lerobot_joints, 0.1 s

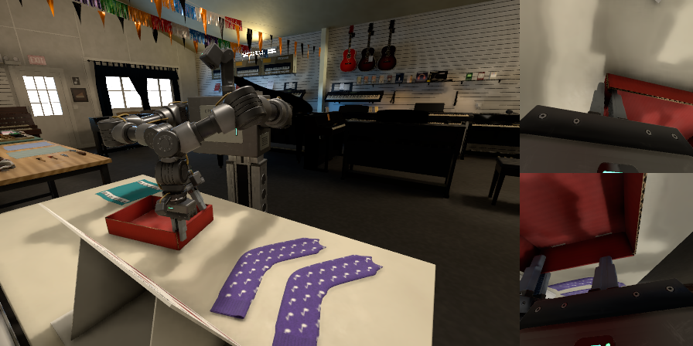R joints 84 7 -90 102 -61 -7 89, 447 91 879, -1 48 -88, -100 -4 -1, 0. L joints 100 6 -121 78 -63 15 -15, 584 103 842, 1 0 -100, 4 -100 0, 9. Torso joints 686. Base. Camera 1098 591 1254, -88 -37 -30, -38 92 -2
{"right_j1.pos": 84.0, "right_j2.pos": 7.4, "right_j3.pos": -90.4, "right_j4.pos": 101.6, "right_j5.pos": -61.4, "right_j6.pos": -6.8, "right_j7.pos": 88.8, "right_grip.pos": 0, "left_j1.pos": 99.5, "left_j2.pos": 6.4, "left_j3.pos": -120.9, "left_j4.pos": 77.6, "left_j5.pos": -62.5, "left_j6.pos": 15.1, "left_j7.pos": -15.4, "left_grip.pos": 8, "t1.pos": 686.1, "forward.pos": 0.0, "left.pos": 0.0, "turn_left.pos": 0.0}

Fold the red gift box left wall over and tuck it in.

{"right_j1.pos": 83.3, "right_j2.pos": 6.5, "right_j3.pos": -91.4, "right_j4.pos": 100.1, "right_j5.pos": -61.5, "right_j6.pos": -7.0, "right_j7.pos": 88.0, "right_grip.pos": 0, "left_j1.pos": 99.2, "left_j2.pos": 6.2, "left_j3.pos": -121.1, "left_j4.pos": 77.0, "left_j5.pos": -62.4, "left_j6.pos": 15.4, "left_j7.pos": -15.7, "left_grip.pos": 7, "t1.pos": 684.6, "forward.pos": -0.1, "left.pos": 0.0, "turn_left.pos": 0.0}
